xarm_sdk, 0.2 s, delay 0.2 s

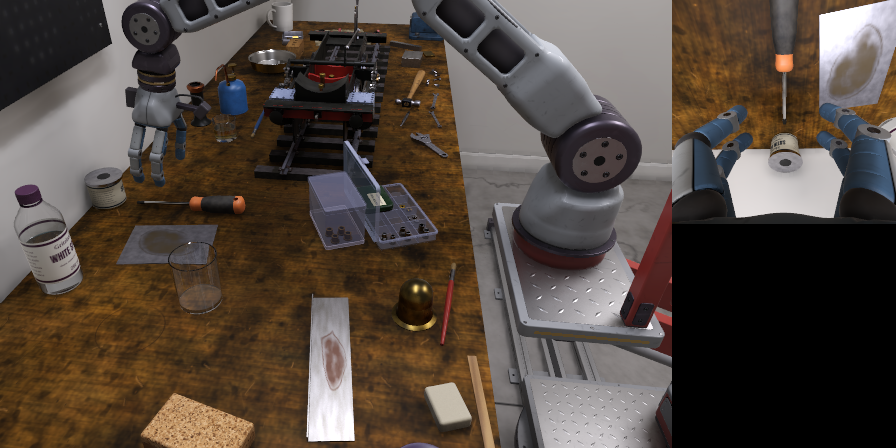R 1018 12 94, 16 0 -99, -1 100 0, 81, tips 19 -49 147, 18 48 147, -18 48 147, -18 -48 147. Camera 596 816 550, 10 -82 -57, -99 -12 0
arm.set_servo_cartesian([1018.0, 12.3, 93.9, -179.9, 9.1, -179.7])
arm.set_gripper_position(543)
arm.move_thumb(18.6, -48.8, 146.8)
arm.move_index(18.4, 47.7, 146.8)
arm.move_middle(-18.4, 48.2, 146.9)
arm.move_ring(-18.4, -47.7, 147.0)

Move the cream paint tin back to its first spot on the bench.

arm.set_servo_cartesian([1098.6, 11.0, 108.0, -179.9, 16.8, -179.7])
arm.set_gripper_position(560)
arm.move_thumb(18.5, -49.8, 146.7)
arm.move_index(18.4, 49.1, 146.7)
arm.move_middle(-18.4, 49.7, 146.8)
arm.move_ring(-18.4, -49.1, 146.9)
